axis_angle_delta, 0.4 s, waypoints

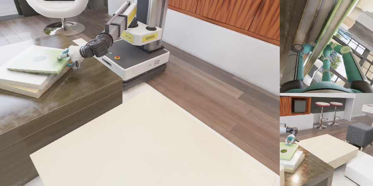R 729 253 200, 57 -73 -39, 23 -31 92, 8, tips 0 -26 145, 5 2 141, -4 2 140. Camera 1007 1145 712, -54 -53 -65, -74 67 6

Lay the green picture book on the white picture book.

position: 0.0 0.0 -1.3; rotation: 0.76 0.65 0.00 4.0; gripper: 2.1; thumb: 0.0 3.1 -1.8; index: -2.8 -1.5 -2.6; middle: 2.7 -1.5 -2.6
